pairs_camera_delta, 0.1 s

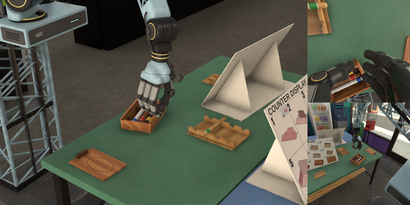R 12 18 1646, -5 92 40, -74 23 -64, 17, tips 0 -22 176, 30 19 178, 0 19 179, -30 19 178. Base. Camera 893, -4 -89 -46

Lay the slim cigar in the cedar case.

position x=+41 y=+6 z=-21 rotation rx=+0.2 ry=-21.5 rz=-12.8 thumb thumb_x=+0 thumb_y=+0 thumb_z=+0 index index_x=+0 index_y=+0 index_z=+0 middle middle_x=+0 middle_y=+0 middle_z=+0 ring ring_x=+0 ring_y=+0 ring_z=+0 | base forward=+0 left=+0 turn_left=+0.0
